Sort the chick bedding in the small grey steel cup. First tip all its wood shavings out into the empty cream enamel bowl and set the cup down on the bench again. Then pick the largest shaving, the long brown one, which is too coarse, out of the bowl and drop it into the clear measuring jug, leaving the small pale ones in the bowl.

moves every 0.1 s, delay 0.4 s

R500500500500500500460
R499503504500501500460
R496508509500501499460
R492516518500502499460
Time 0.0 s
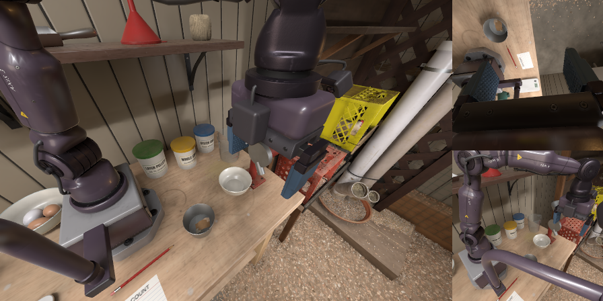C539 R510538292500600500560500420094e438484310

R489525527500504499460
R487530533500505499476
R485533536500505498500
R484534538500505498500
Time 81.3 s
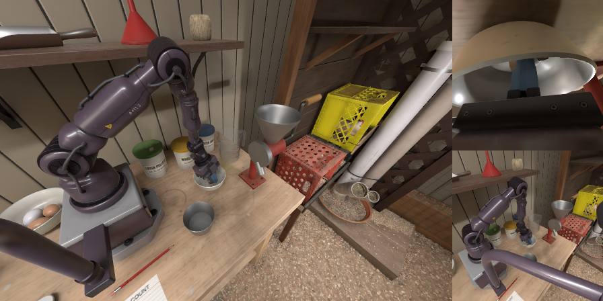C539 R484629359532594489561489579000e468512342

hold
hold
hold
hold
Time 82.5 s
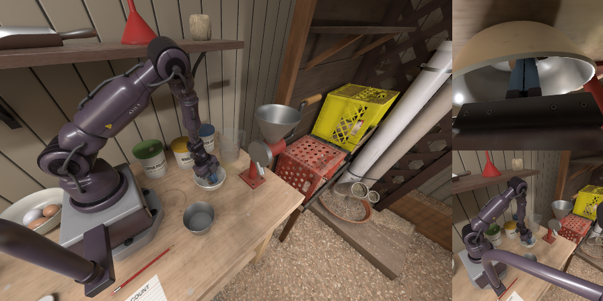C539 R484629359532594489561489579000e468512342

hold
R501506499499500500507
hold
R501506499
R501507499
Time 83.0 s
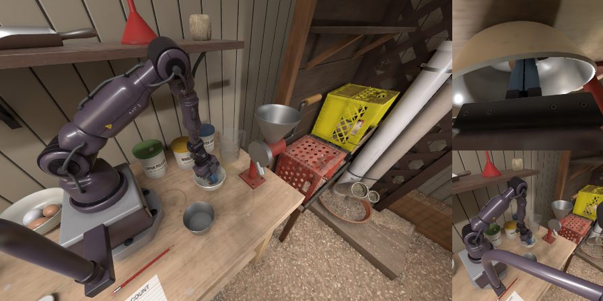C539 R484629359532594489561488579000e468512342

hold
R501507499500500499500
hold
hold
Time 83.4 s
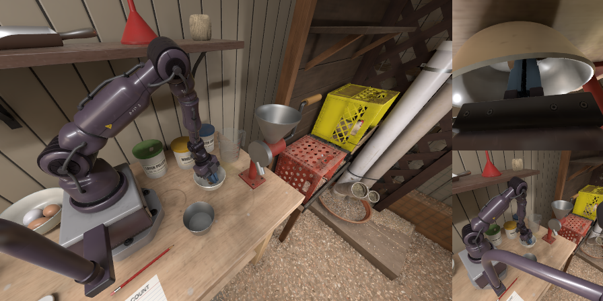C539 R484629360532594489561489579003e468512342

R501508499
hold
hold
hold
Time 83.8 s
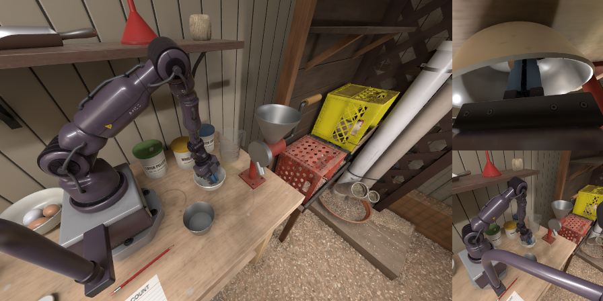C539 R484629360533594489560488579004e468512342

hold
R501508498499501500495
R501507499
R501507500499500500508
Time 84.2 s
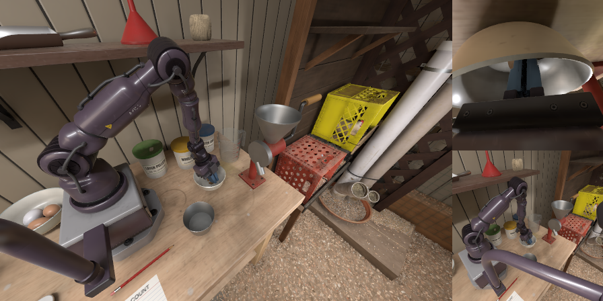C539 R485629360532594489560488579004e468512342

R501507500
R500508499
hold
R500508500499500500500
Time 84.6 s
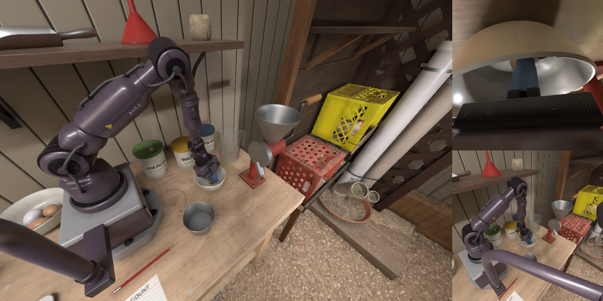C539 R485629360532594489561489578000e468512342

hold
R500507500
hold
hold
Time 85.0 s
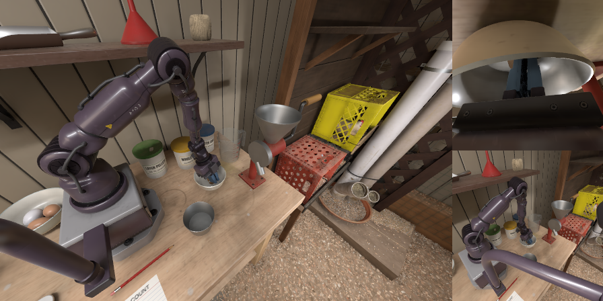C539 R485629360532594488561489579005e468512342

R499507500500500500504
R500507500500500500504
R500507500500500500503
hold
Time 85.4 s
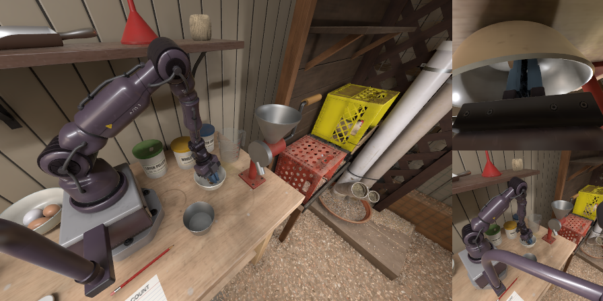C539 R485629360532594488561490579005e468512342

R499507500499500501500
hold
hold
R500507500
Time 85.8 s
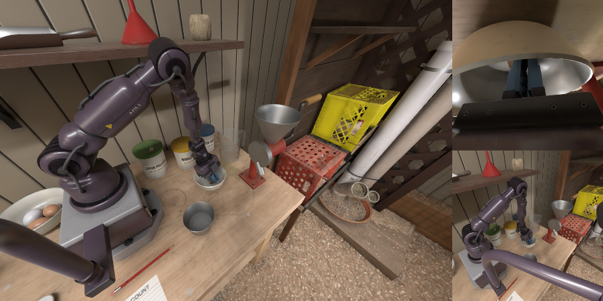C539 R485629360532594488561489579006e468512342

hold
hold
R500508500500500500504
R500507500500500500504
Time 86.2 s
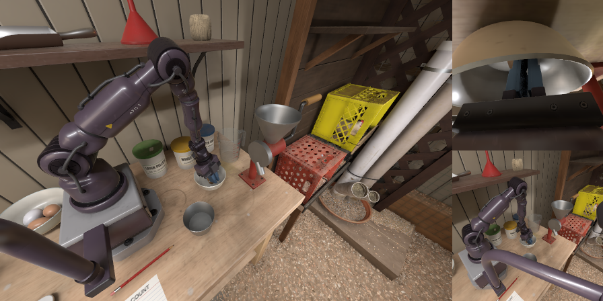C539 R485629360531594487561490579006e468512342

R500507500500500500505
R499508500500500500505
R500508500499500500504
R500507500499500500504
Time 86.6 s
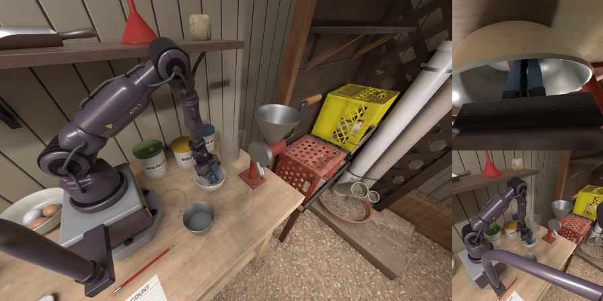C539 R485629360531594487561490579007e468512342

R500507500500500500503
R499508500500500500503
R499508500500500500503
R499508500500500501503
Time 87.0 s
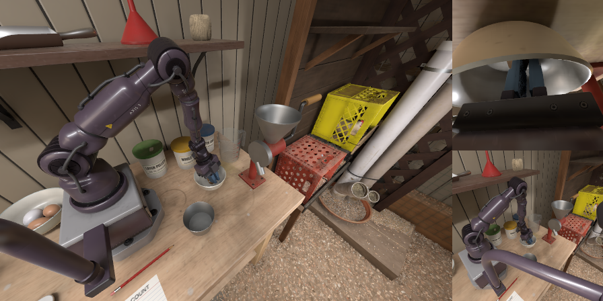C539 R485629360532594487561490579009e468512342

R499508499500500501503
R499508499499500500503
R499508499499500500503
R499508499500500500503
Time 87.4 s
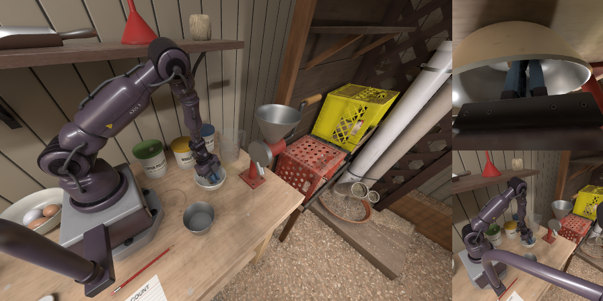C539 R485629360532594487561490579009e468512342

R499508499500500500503
R499508499499500501503
R499508499499500501503
R499508499500500500503
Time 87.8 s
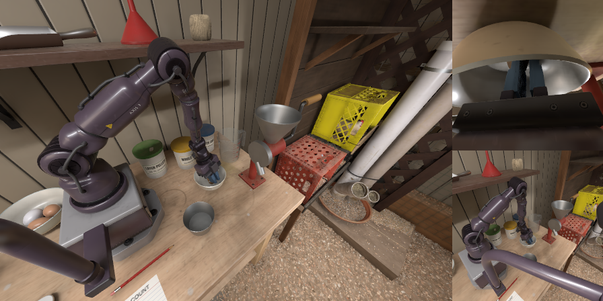C539 R485629360532594487561490579010e468512343

R499508499500500500503
R499508499499499500503
R499508499499500501503
R499508499499500501503
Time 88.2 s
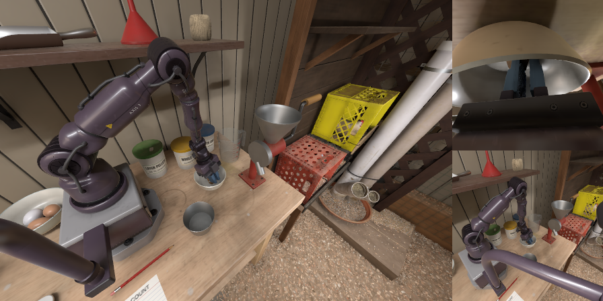C539 R485629360531594487561491578010e468512342

R499508499500500500503
R499508499500500500503
R499508499499500500503
R499508499499500500503
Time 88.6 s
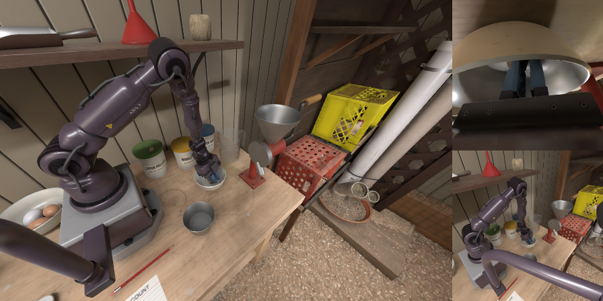C539 R485629360531594487561490579011e468512343

R499508499500500501503
R499508499500500501503
R499508499499500500503
R499508499499499500503
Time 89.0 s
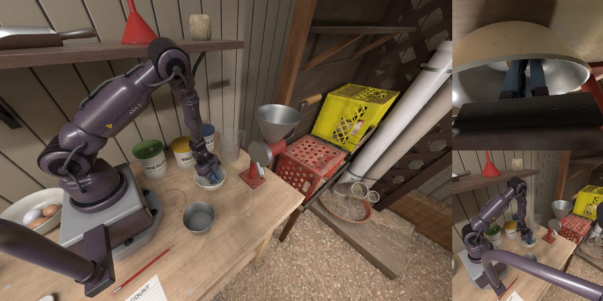C539 R485629360532594487561490578011e468512343

R499508499499499500497
hold
hold
R499507500500500501506
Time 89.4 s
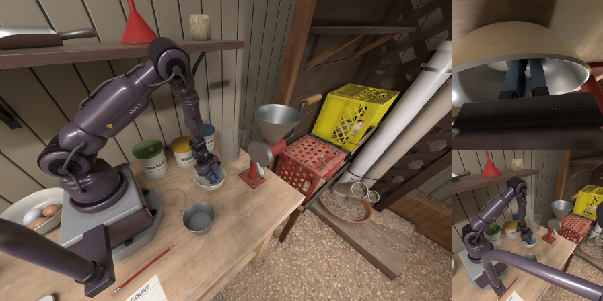C539 R486629360532594487561490578012e468512343

R500507500499500501500
R499508499
R499508500499500501500
hold
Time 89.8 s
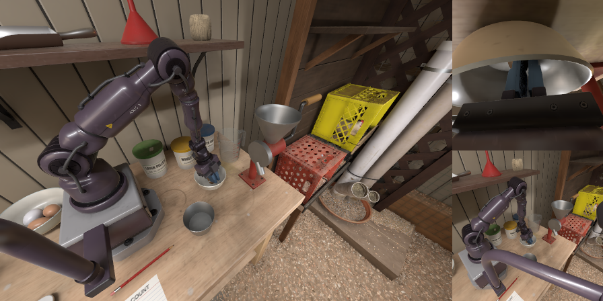C539 R485629360532594487561491579007e468512343

hold
R499507500
hold
hold
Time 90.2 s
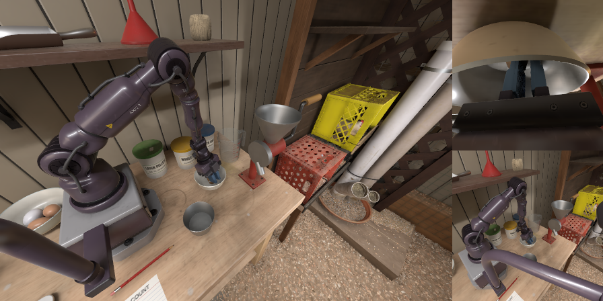C539 R486629361531594486561492579012e468512343

R499497500
R499494500500501500488
R499490501501504501500
R497487501503508503500
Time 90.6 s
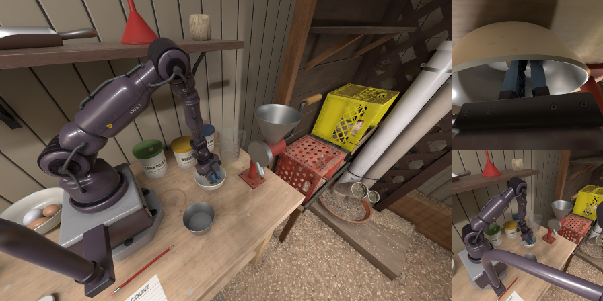C539 R486629361530594486561493579012e468512343

R496488501504512504500
R496491501505514505500
R496492501506515505500
R495492501506515505500
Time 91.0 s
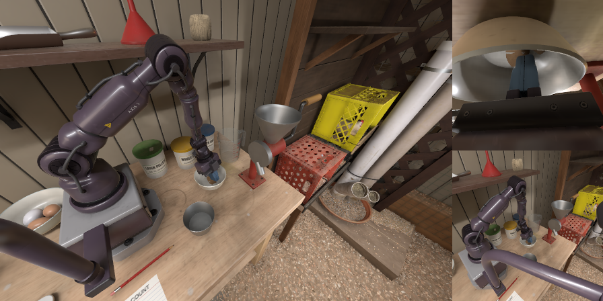C539 R485626361529595485563493577000e467510342

R495492501505515506500
R495492502505515506500
R495492502506516506500
R495492501506516505500
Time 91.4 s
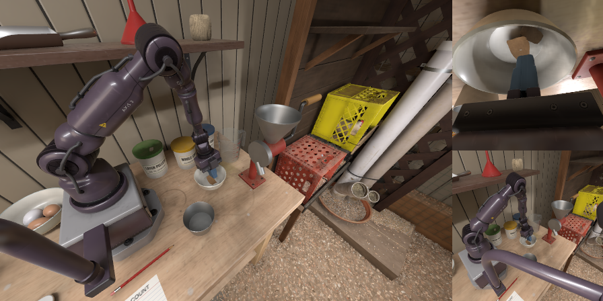C539 R483622361520597488578492563000e466506337

R496493501505514505500
R496494502505512505500
R497495501504510504500
R498497500502507502500
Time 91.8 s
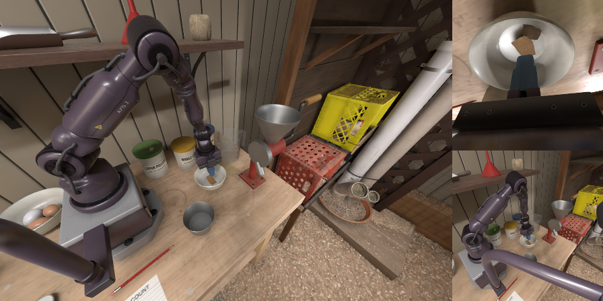C539 R481618362509599493591495542000e466504330

R499499500501503501500
hold
R500500500
hold
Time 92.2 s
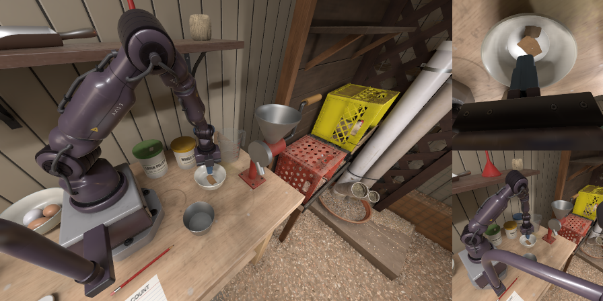C539 R480616362501600499597499524000e466503325

R500499501
R496495505500498500500
R492491508500496500500
R490489510500495500500
R490490510500495500500
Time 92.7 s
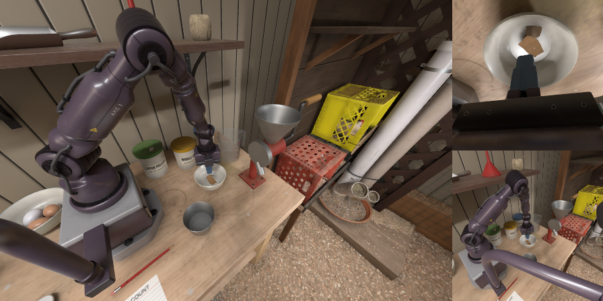C539 R479615362500600500598500521000e466503324

R493494506
R498498502500499500500
R500500500
hold
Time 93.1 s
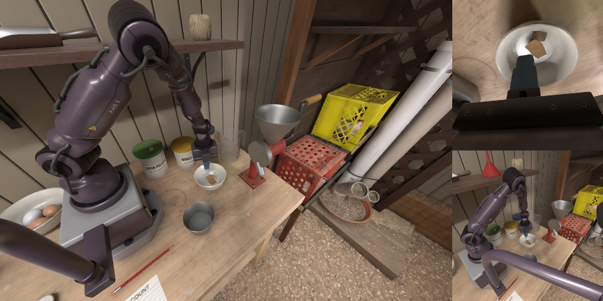C539 R476611366500600500596500527000e464501325

R500501500500499500500
R501503498500497500500
R503507497500495500500
R506512495500492500500
R508516493500489500500
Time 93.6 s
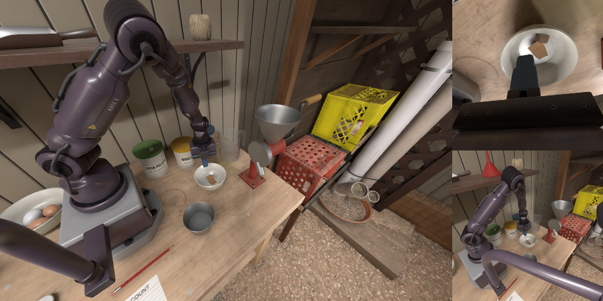C539 R475610367500600500596500529000e463500326

R509519492500486500500e515516495
R510520492500485500500
R508520493500487500500
R506519494500491500500
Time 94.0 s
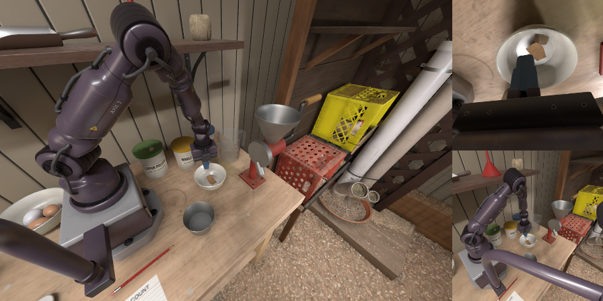C539 R476613366500600500593500536000e465502326

R504517497500495500500
R501514499
R500510500
R500506500
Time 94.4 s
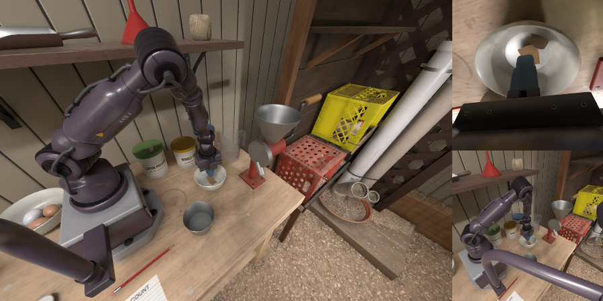C539 R480622362500600500584500554000e471509324

R500504500
R500504500
hold
hold
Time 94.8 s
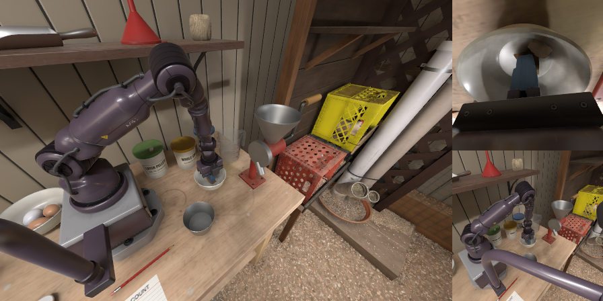C539 R481628361500600500581500558000e474514326

hold
R499501500500495500500
R499501499500490500500
R498501498500487500500
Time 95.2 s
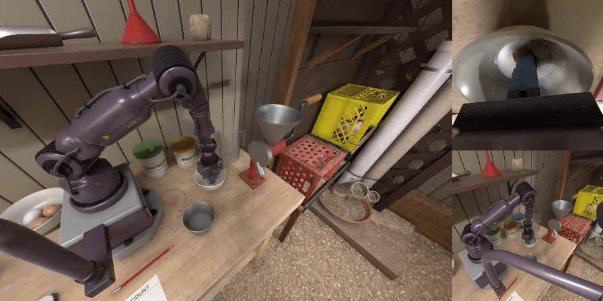C539 R481629361500600500581500558000e474514327

R498501498500487500500
R499501498499487500500
R499501498499487500500
R499501498500487500500
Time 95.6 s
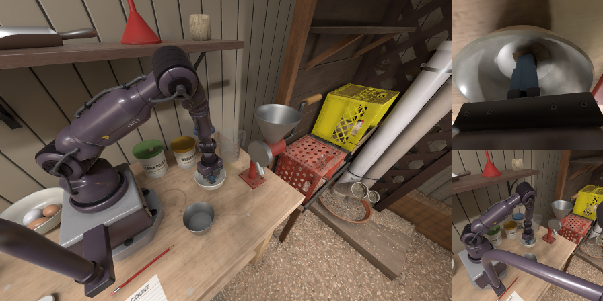C539 R481629361500600500577500564000e474515326

R499501497500488500500
R499501498500492500500
R499500499499496501500
R499494500499500501500
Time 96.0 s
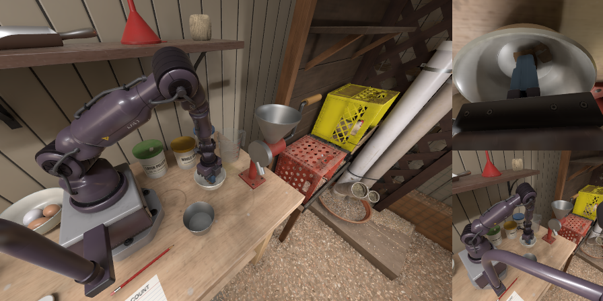C539 R481629361501600500563500578000e475515325

R499486501500502500500
R498476502
R496471503500501500500
R496474502e489484488
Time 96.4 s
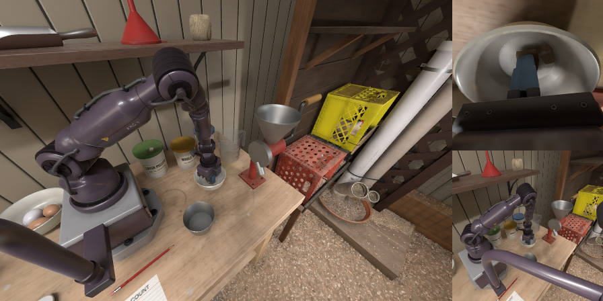C539 R480629360500600500553500585000e475515324

R496481502
R498490501
hold
hold
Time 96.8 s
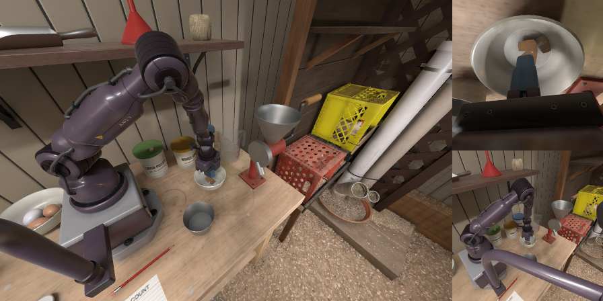C539 R479620361500600500555500583000e471509321

hold
R499494500500502500500
R496485499500504500500
R493475497500506500500
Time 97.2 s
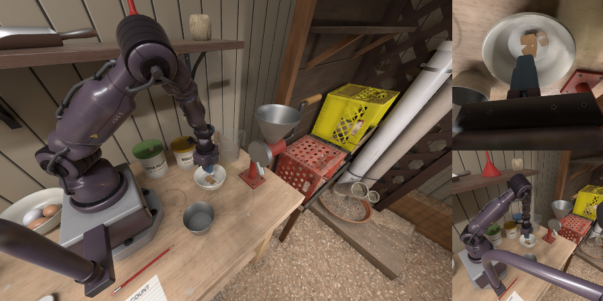C539 R478615361500600500555500583000e469506318

R491467495500508500500
R490463495500509500500
R491464496500509500500
R493472497500507500500
R495482498500505500500
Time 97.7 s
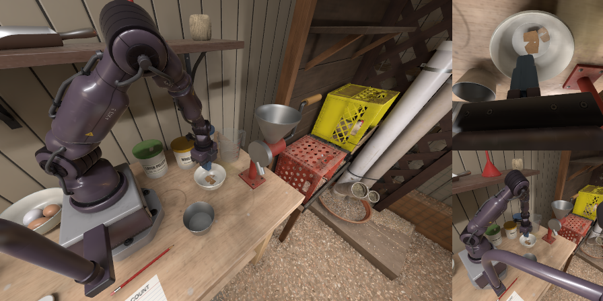C539 R477609361500600500560500580000e464501316

R497491499
hold
hold
R500500500
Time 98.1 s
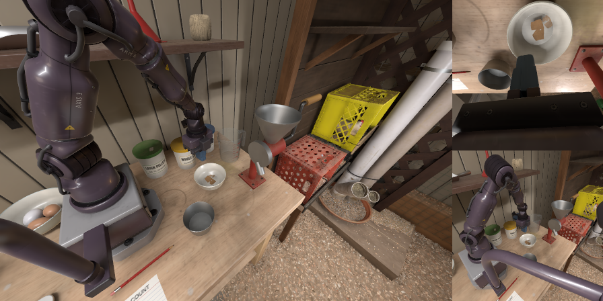C539 R473594359501600500569499572000e452491311

hold
R497500501500500501500e504503498
R490502505499500502500e507505499
R480503510498500503500e510507502
R470504515497499505500e514509505
R462504516496499505500e517512507
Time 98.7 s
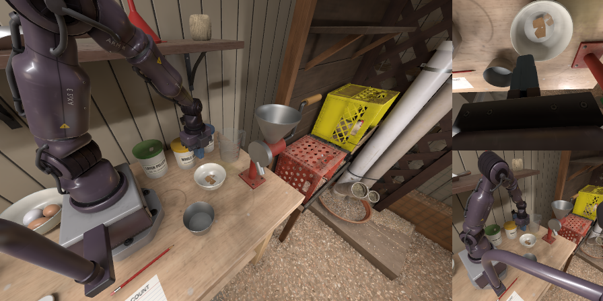C539 R472592359501600500571500571000e450489311

R456502517495499504500e520515509
R453499516495499503500e522518510
R452496514496500501500e522520512
R453494512498500499500e522521514
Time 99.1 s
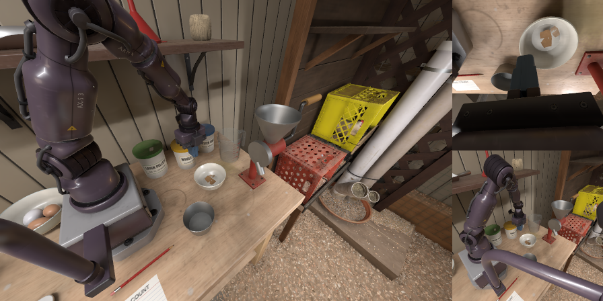C539 R464593363496600497570505571000e454492311

R457492509500501498500e520522515
R462490508502502497500e518522516
R467489506504503496500e516522516
R473490505505503497500e514520515
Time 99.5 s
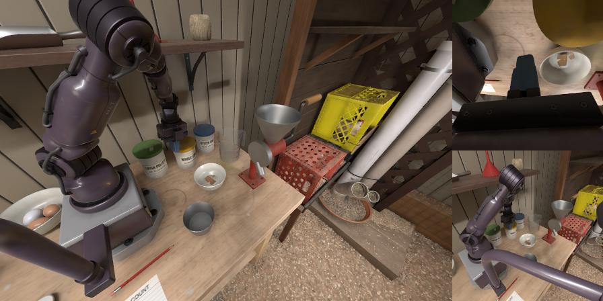C539 R444592370492599490569513571000e463499316

R479491504505504498500e510517513
R484492503505503498500e507514510
R490495502504502499500e505510507
R495498501e502505503
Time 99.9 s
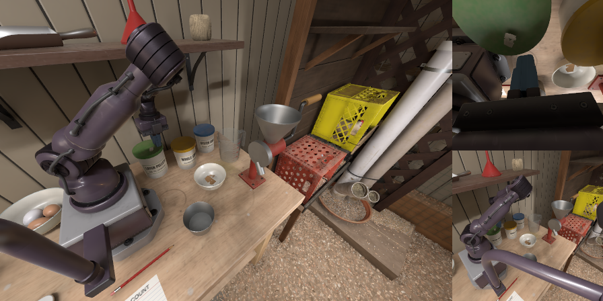C539 R427588373497600493571507570000e471509323

R499499501e501501501
hold
R500500500
hold
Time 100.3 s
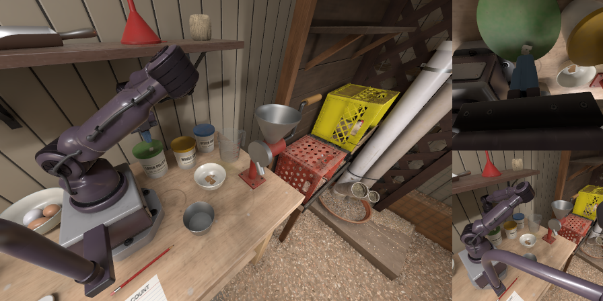C539 R420585375500600500574500567000e474514328

R500500500500497500533
R500500500500489500500
R500500500500479500500
R500500500500472500500e507513503
R500500500500468500500e508515504
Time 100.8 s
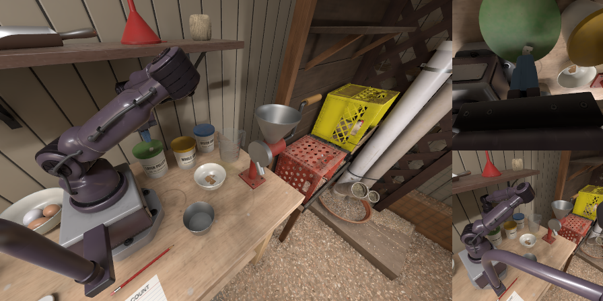C539 R419585375500600500574500567000e474515328

R500500500500466500500e507515504
R500501500500471500500e505512503
R500502500500482500500e503508502
R501505499500488500500
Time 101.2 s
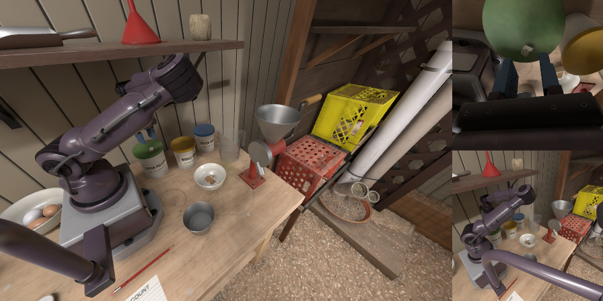C539 R419585375500600500553500585033e476518329

R501507498500487500500
R501509497500485500500
R501510497500483500500
R501510498500484500500
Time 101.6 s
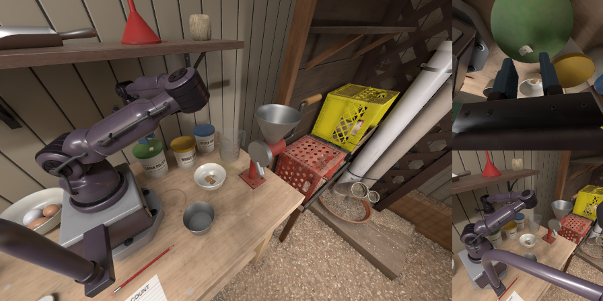C539 R419585375500600500515500599033e478523330

R501511499500488500500
R501512499500492500500e503510503
R500512499
R500510500
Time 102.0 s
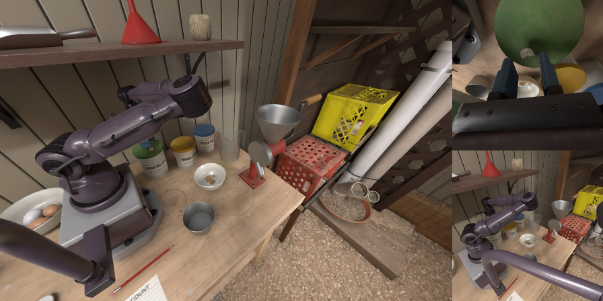C539 R420589374500600500492500600033e480526330

R500507500
R500503500
hold
hold
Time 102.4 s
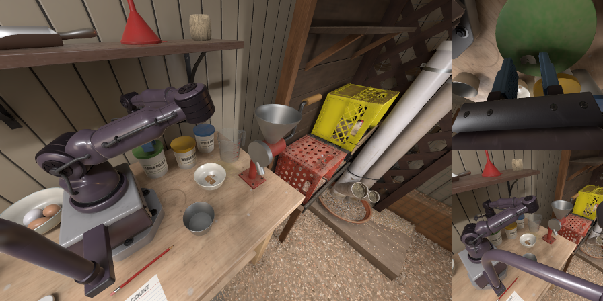C539 R420594373500600500479500598033e481530331

R500502501
R500503501500500500497
R500502501
hold
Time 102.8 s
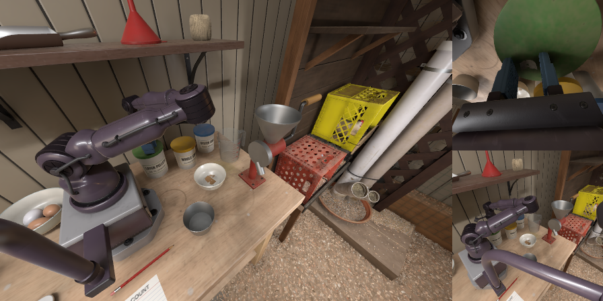C539 R420596373500600500480500598033e481531332

R500500500500500500497
hold
R500500500500500500497
hold
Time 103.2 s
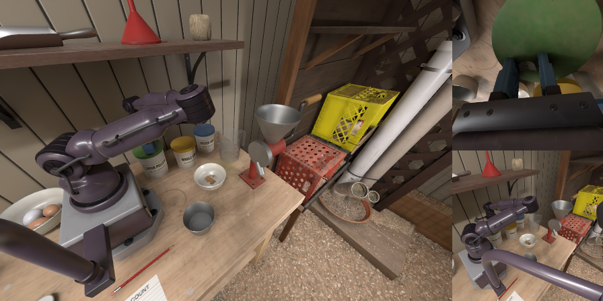C539 R420597374500600500480500598030e481531332

R500500500500500500497
hold
hold
hold
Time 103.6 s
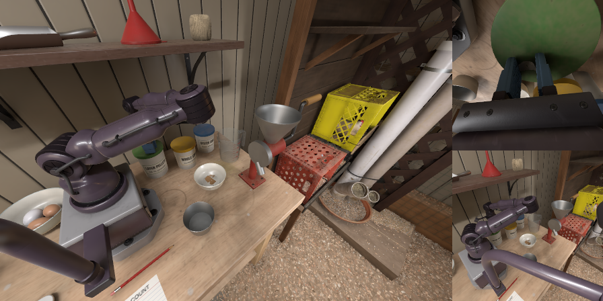C539 R420597374500600500480500598024e481531332

R500494500
R500488500
R500481500
R500476500e499492494
R500478500
R500485500
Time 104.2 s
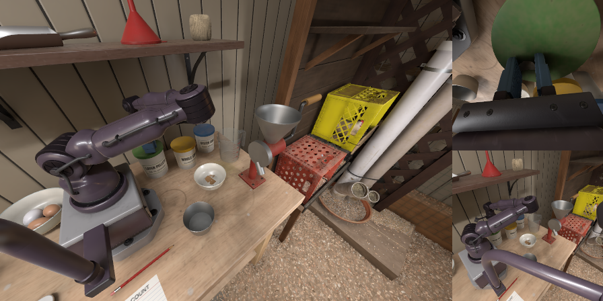C539 R420596374500600500480500598022e481530332

R500492500
hold
hold
hold
